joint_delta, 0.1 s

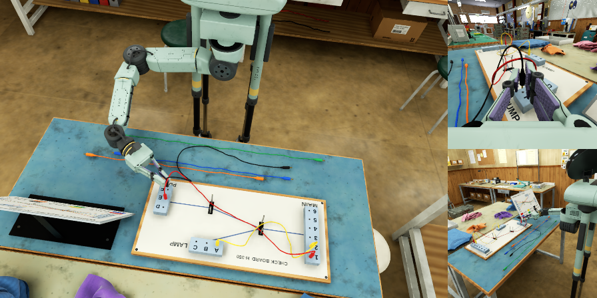R joints 93 85 -99 101 -8 49 -95, 729 -136 896, 53 84 -10, 84 -54 0, 10. Torso joints 592. Base. Camera 1247 90 1860, -58 -3 -82, -14 99 5

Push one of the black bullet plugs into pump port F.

R497493496495496501496490
